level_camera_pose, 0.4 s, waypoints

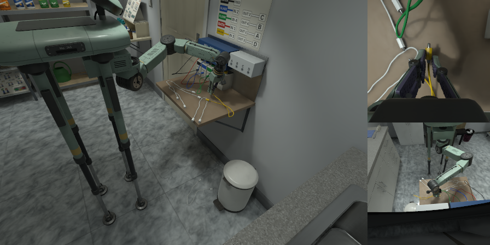R 207 636 1129, -14 97 18, 88 3 48, 12. Base. Camera 1495, 2 63 78, 100 -2 0
R552659532486597518588503548012 B500500500

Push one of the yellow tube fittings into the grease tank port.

R553656533476595520597521514000
